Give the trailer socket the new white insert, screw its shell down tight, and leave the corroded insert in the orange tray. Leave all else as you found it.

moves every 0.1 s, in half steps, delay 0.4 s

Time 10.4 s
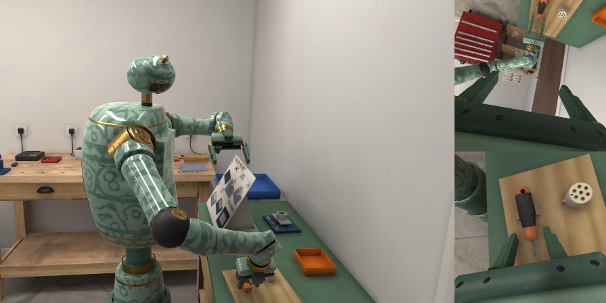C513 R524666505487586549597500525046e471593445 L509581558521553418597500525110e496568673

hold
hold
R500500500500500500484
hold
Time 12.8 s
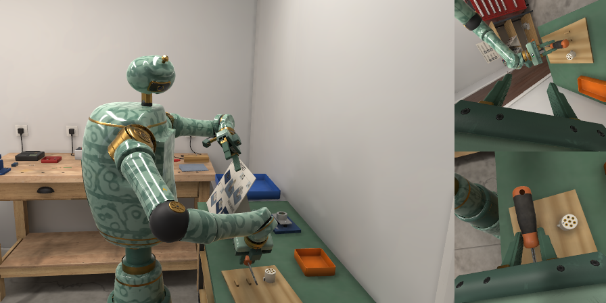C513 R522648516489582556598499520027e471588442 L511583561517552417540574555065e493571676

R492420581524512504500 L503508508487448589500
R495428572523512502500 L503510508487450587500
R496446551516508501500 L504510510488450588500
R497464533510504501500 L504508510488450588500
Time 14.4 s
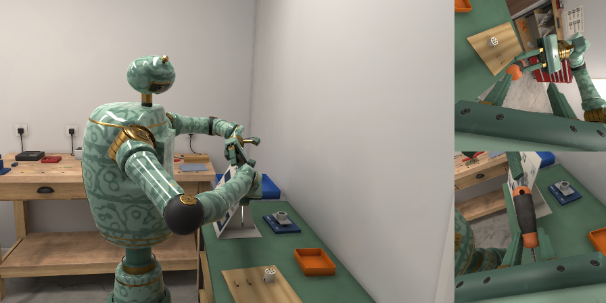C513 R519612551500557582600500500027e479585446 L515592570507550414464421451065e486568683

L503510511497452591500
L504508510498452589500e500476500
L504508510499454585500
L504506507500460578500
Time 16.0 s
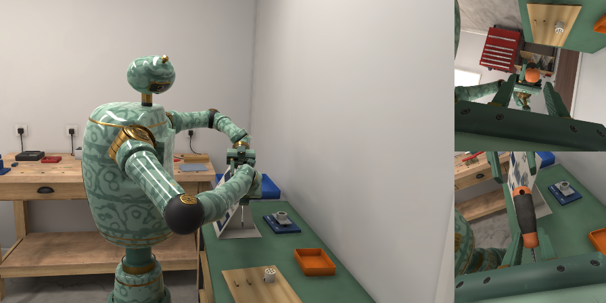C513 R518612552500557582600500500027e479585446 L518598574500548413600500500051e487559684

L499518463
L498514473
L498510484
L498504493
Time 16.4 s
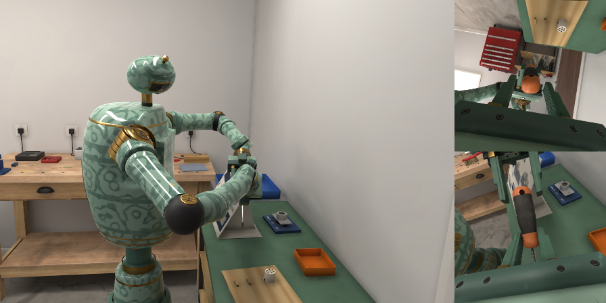C513 R519612552500557582600500500027e479585446 L519603565499548412600500499050e494561677

hold
hold
L500500500499500501486
hold
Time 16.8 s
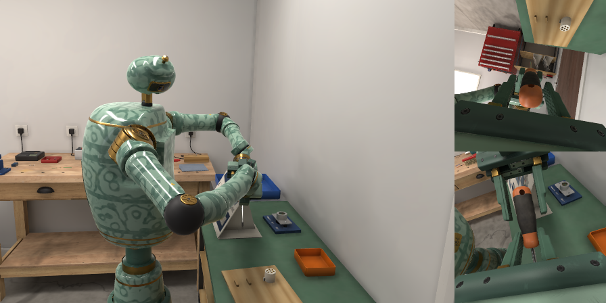C513 R519612552500557582600500500027e479585446 L519607558499548412600500499050e498561671

L499498501500500500500
hold
hold
L499500499
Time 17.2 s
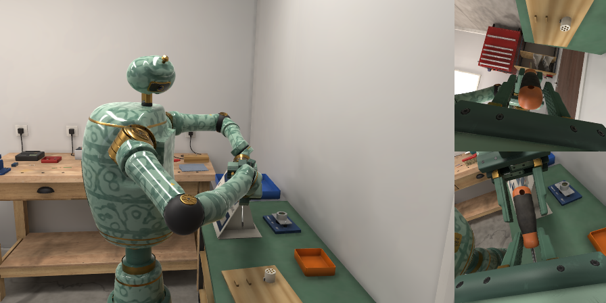C513 R519612552500557582600500500027e479585446 L519607557499547412600500499040e498562671

L499500499500500500464
hold
hold
hold
hold
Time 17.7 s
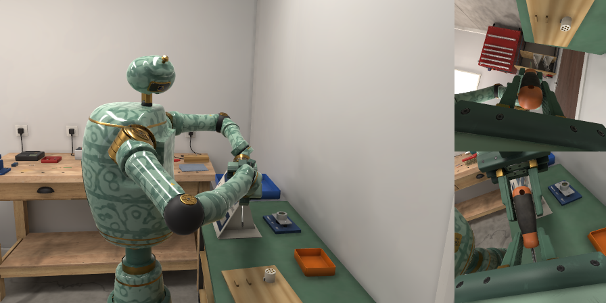C513 R519612552500557582600500500027e479585446 L519607557499547412600500499036e498562671

hold
R499500499500500500535
hold
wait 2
R500494494
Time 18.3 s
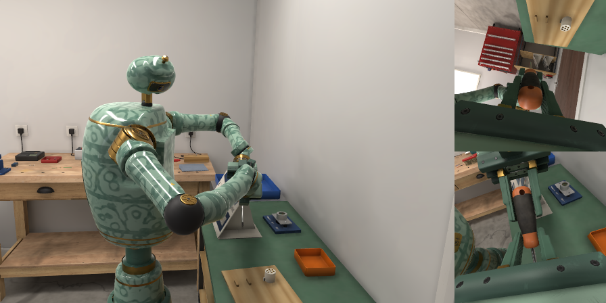C513 R518612552500557582600500500027e479585446 L519607557499547412600500499033e498562671

R500484480
R498470459500500497500
R498458438498498496500
R500454434498490484500 L501498501501504493500
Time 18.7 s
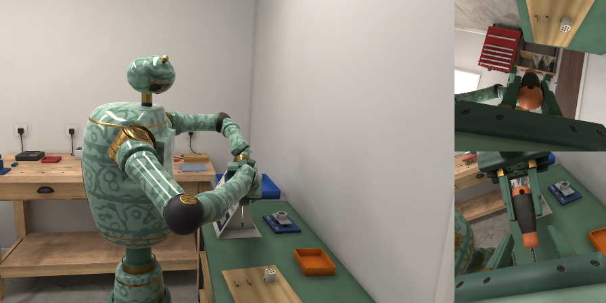C513 R518612551500557582600500500062e479585446 L519607557499548412600500499033e498562671

R504460443493478463500 L504496504505512480500
R508472460487464444500 L512492508509524462500
R508484477483450428500 L519488512510538440500e501492499
R511492486480442417500 L523488516514550428500e501496499
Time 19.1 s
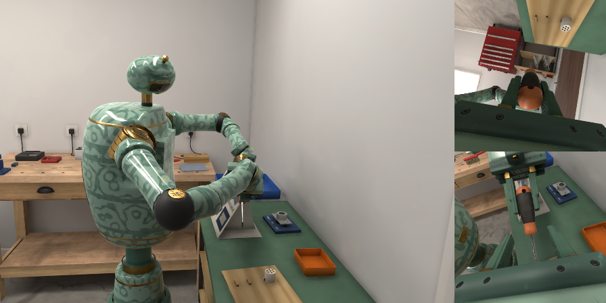C513 R518606543501558582600498500062e474580441 L519607557499547412600500499033e498562671

R511492488477440417500 L526490519516556422500e504502493
R511492488475438419500 L529492522518560420500e505502491
R511492488473436419500 L532494525518564420500e505502491
R510492490471434423500 L535496527517568425500e505504491
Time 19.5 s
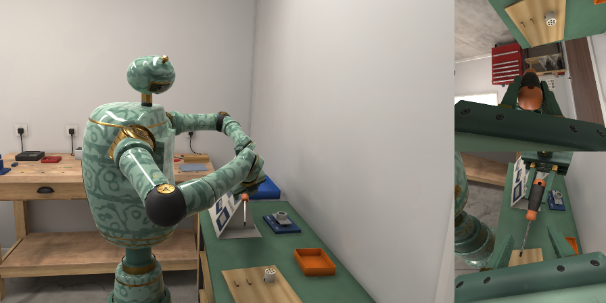C513 R520599533504563577588460527062e470576437 L522606559498553415594472481033e498561671

R508492488468432426500 L536500529517570427500e505506491
R510492487466430429500 L538502530517574430500e507506490
R511492488463430432500 L538504533518576434500
R511490488462426433500 L539506537518580434500
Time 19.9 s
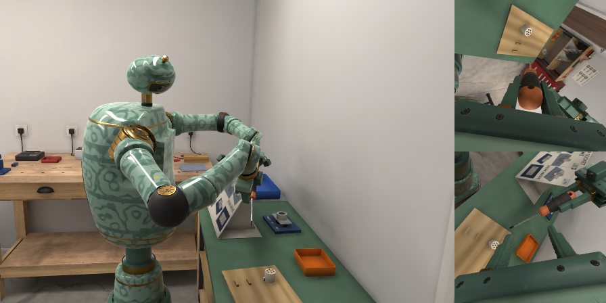C513 R523598530514572568517431570062e471577438 L529604565499568427535432436033e499561669

R511490486462424436500 L541506539518582437500
R510492487459424439500 L539508540518584443500
R510492487456424442500 L538508542518586446500
R510490487455422446500 L539508546519588449500
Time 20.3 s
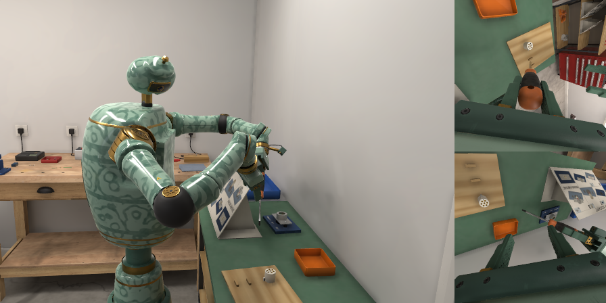C513 R525596528522579558444462574062e474578440 L538605572498578438459443429033e501563667

R510490487452420449500 L538510547519590451500
R510490487451420450500e520504519 L538512550520592456500
R510490487449420455500 L538510553520594458500
R510492487448420459500 L537510554519596463500
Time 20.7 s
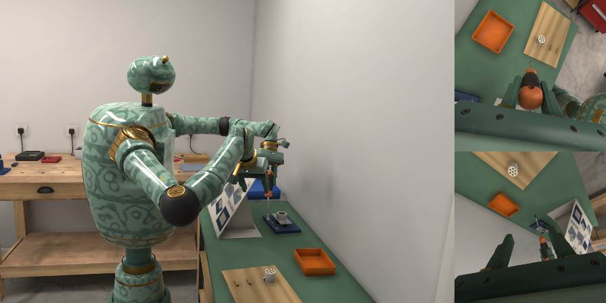C513 R528594525529583547406516530062e477578442 L546607582498587451406482470033e502565664

R510490487445418462500 L535510559519596468500
R510490487444416463500 L535510561519598471500
R510490487444418469500e519504518 L534510563519598474500
R508490486444420472500 L536508570521598478500
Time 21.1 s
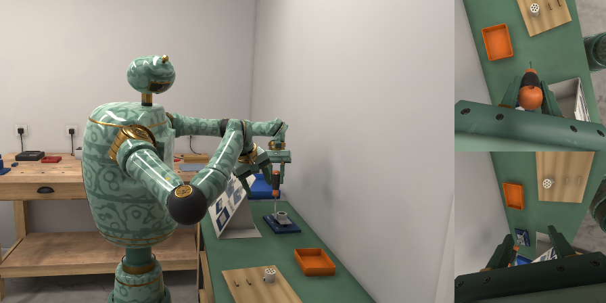C513 R530592522535586536417547469062e481579445 L554610592499593464406511531033e504567661

R508490488444422474500 L536508576519600483500
R507492490451434481500 L536512578521598487500
R504494493466454487500 L537512580520592491500
R501496496480474492500 L533510570515576495500
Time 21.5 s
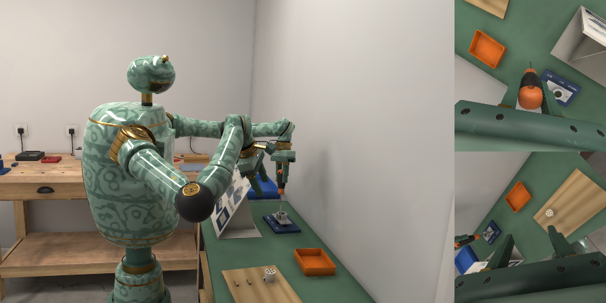C513 R533590519542588522478533408062e485578449 L562613608499598481465518592033e505569658

L524508550511554497500
R500498500 L513504529507530496500
L506500511503512497500
hold
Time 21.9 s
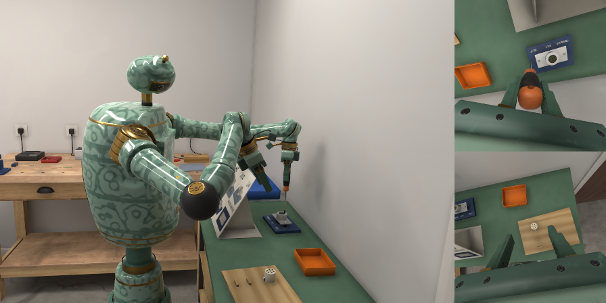C513 R534589517546588513523502403062e488578451 L570615625499600496537505593033e506571655

L500498500
hold
L499502499500502500500
L498510496500508500500
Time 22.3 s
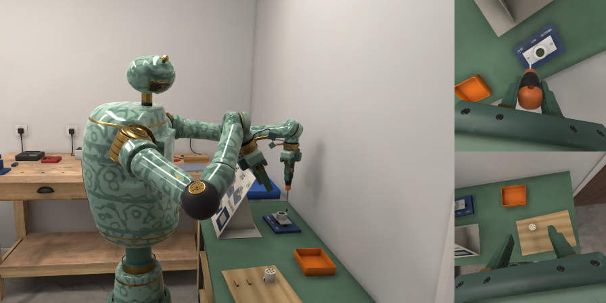C513 R534589517547588512525500403062e488578451 L573617631500600500555500584033e506572654

L498518496500516500500
L498526493500524500500
L498532493500528500500
L497534494501526501500e498514496
L498528496501520501500
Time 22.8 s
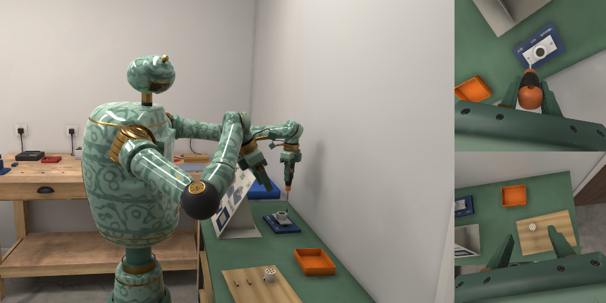C513 R534589517547588512525500403062e488578451 L573618630500600500557500582033e506573653

L500520497500510500500
L499516499500504500500
L499510499
L499506499499476499500
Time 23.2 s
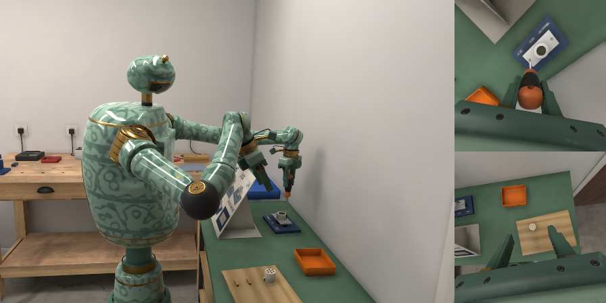C513 R534589517547588512525500403062e488578451 L573625629500600501572500570033e506576652

L500506500499434499500
R500500500 L500506500499408499500
L500506500499398499500
L500506500500396497500
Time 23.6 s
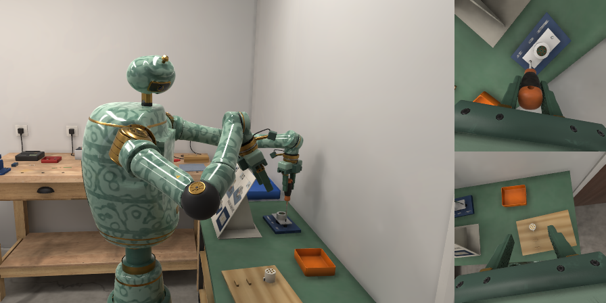C513 R534589517547588512525500403062e488578451 L573628629499600501575500566033e506578651

L500506500500396497500
L500506503499396499500
L500504503499396499500e499492507
L499504501499396499500
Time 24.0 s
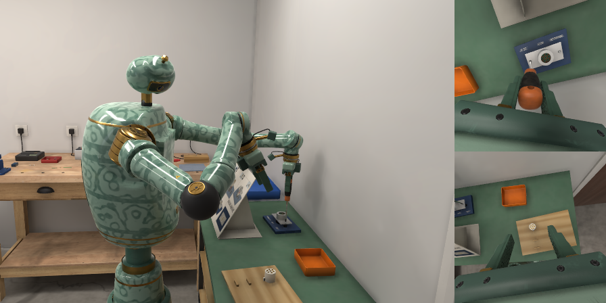C513 R534589516547588512525500403062e488578451 L573628629499600500524500597033e506577652

L499504501499398499500
L499504501499398499500
L499504501499396499500
L499504501499396499500e502486507
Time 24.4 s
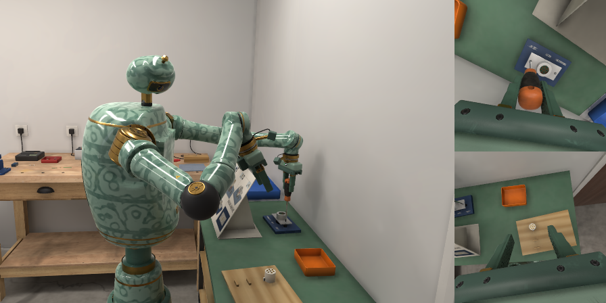C513 R534589516547588512525500403062e488578451 L573628629500600500447500585033e506575653

L499504501499396499500
L499504501499398499500
L499504501500398500500
L500504500500420500500
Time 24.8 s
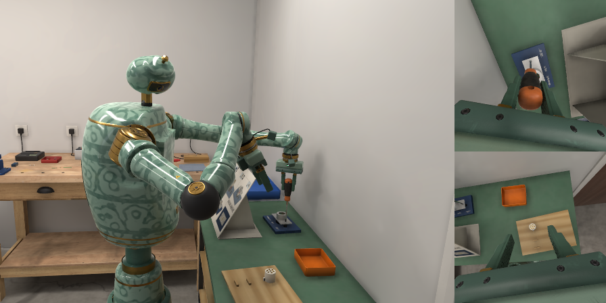C513 R534589516547588512525500403062e488578451 L573628629501600499403501523033e506574654

L499504501500462500500
hold
hold
hold
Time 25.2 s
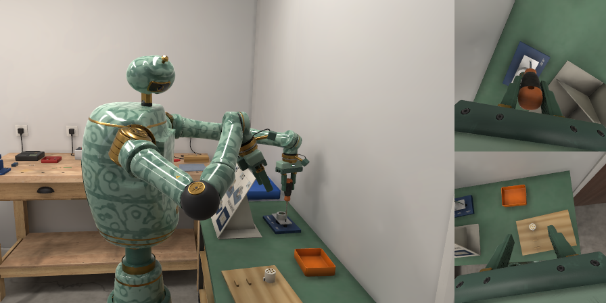C513 R534589516547588512525500403062e488578451 L573628629501600500415501448033e506571655

L500504500500452500500
L501502499500404500500
L500502500500388497500
L500502500500386497500
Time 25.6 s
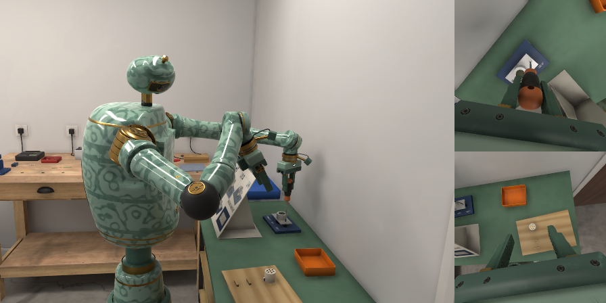C513 R534589516547588512525500403062e488578451 L573628629501600499425500434033e506571655

L500502503500386497500
L501502501500386497500e503482500
L501502501500386497500
L499502501500388497500
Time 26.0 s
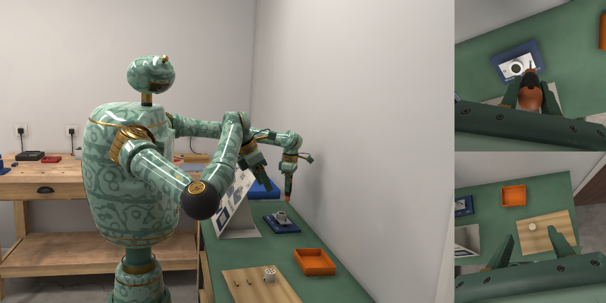C513 R534589516547588512525500403062e488578451 L573628629500600500462500408033e506569655

L500502503500388497500
L500500503500386497500
L501498501501386496500
L501496501503396497500
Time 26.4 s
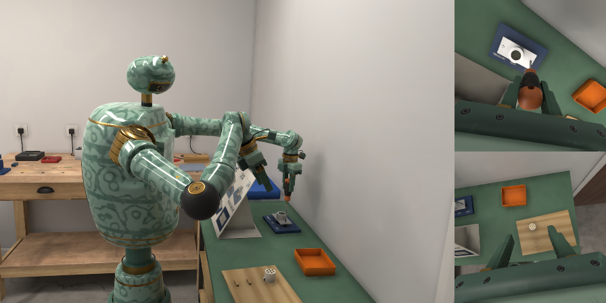C513 R534589516547588512525500403062e488578451 L573628629500600500547500412033e507566654

L500492500501436499500
L499488501501486499500
L499490501501544499500
L500494500500590500500
